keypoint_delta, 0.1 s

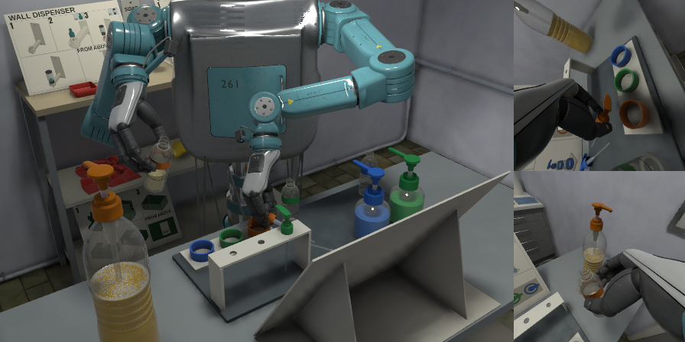R -182 428 834, 50 85 -19, -52 11 -85, 31, tips 15 22 124, 24 68 125, 6 68 125. L 14 630 953, 32 95 -5, 42 -9 90, 8, tips 15 -31 124, 15 -64 125, 7 -44 71. Base. Camera 707, -1 48 88, 100 2 0

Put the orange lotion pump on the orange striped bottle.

R514524511503494506528492526t502524493i498487496m499489496 L511464499472508500480505514t501490497i501512497m500500498
